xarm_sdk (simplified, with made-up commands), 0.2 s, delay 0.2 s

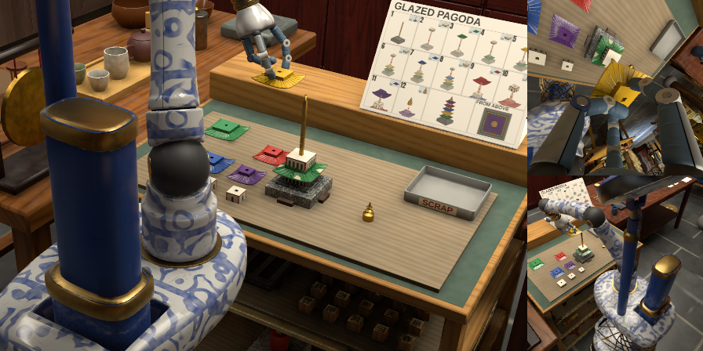R 508 61 1102, -1 -47 -88, 0 -88 47, 34, tips 0 10 121, 30 13 149, -30 13 149. Base. Camera -944 -722 1777, 76 42 -50, 50 -87 4
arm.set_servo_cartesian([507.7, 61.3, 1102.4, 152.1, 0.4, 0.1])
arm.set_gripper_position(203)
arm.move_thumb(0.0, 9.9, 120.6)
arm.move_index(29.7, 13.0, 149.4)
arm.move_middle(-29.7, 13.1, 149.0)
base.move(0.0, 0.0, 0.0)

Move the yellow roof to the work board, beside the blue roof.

arm.set_servo_cartesian([507.8, 153.6, 1077.8, 150.8, 0.3, 0.1])
arm.set_gripper_position(116)
arm.move_thumb(0.0, 10.0, 120.5)
arm.move_index(19.2, 11.6, 147.1)
arm.move_middle(-19.0, 11.7, 146.7)
base.move(-0.1, 0.0, 0.0)
